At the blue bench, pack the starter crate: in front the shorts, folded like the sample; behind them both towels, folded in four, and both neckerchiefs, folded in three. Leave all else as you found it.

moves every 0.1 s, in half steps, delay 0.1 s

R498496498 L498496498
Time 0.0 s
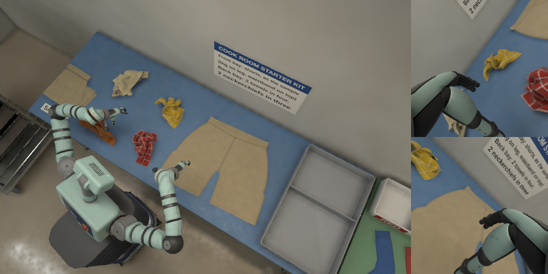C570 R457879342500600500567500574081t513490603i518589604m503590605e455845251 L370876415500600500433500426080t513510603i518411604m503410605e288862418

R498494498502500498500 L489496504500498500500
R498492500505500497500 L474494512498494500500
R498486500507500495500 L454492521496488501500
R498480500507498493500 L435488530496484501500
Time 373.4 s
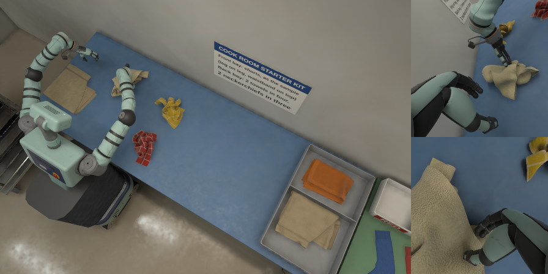C570 R361915488437571531564570469037t512515605i518564606m503564605e385860407 L317877512500600500400500492049t513492604i517430605m503430605e238869482

R491498482
hold
R499498494
hold
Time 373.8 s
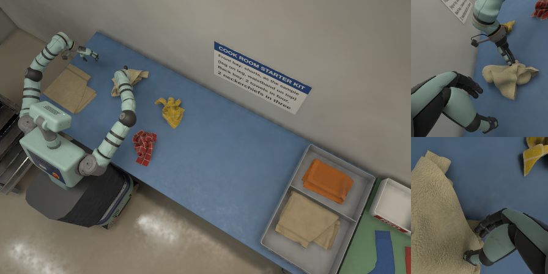C570 R360915485437571531564570469037t512515605i518564606m503564605e386858405 L316877512500600500400500492049t513492604i517430605m503430605e238869482

hold
R496496497
R494498499
R494500501
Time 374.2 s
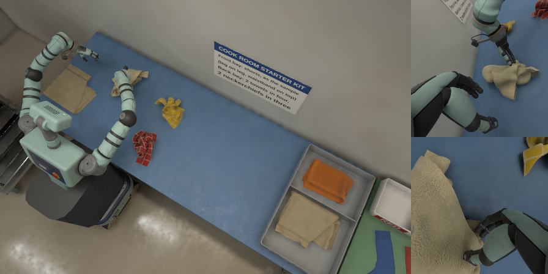C570 R359915485437571531564570469037t512515605i518564606m503564605e386858406 L317877512500600500400500492049t513492604i517430605m503430605e238869482

R492500501
R490500500
R490500500
R492498501
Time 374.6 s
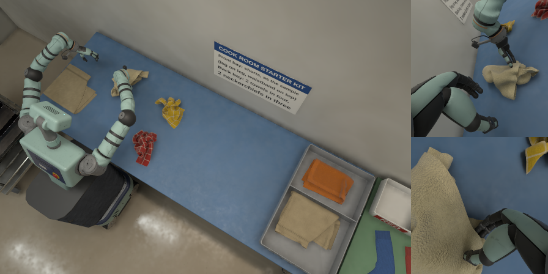C570 R358916486437571531564570469037t512515605i518564606m503564605e385858406 L317877512500600500400500492049t513492604i517430605m503430605e238869482

R496498499
R498498498
hold
hold
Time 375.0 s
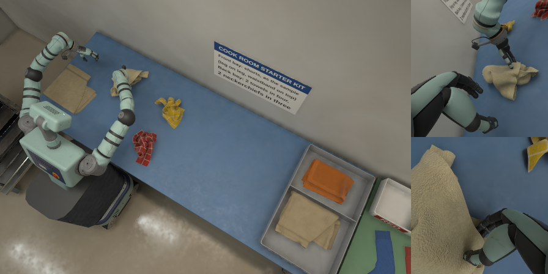C570 R356916486437571531564570469037t512515605i518564606m503564605e385858407 L317877512500600500400500492049t513492604i517430605m503430605e238869482

Rt500506500i500495500m500495500
R498496498
Rt500506500i500494500m500495500
Rt500505500i500494500m500495500
Rt500505500i500494500m500495500
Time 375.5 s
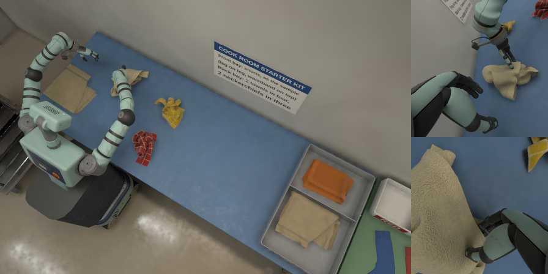C570 R356916486437571531564570469026t513521605i518559606m503559605e384858407 L317877512500600500400500492049t513492604i517430605m503430605e238869482

Rt500505500i500494500m500495500
Rt500505500i500494500m500495500
Rt500505500i500494500m500495500
Rt500505500i500494500m500495500
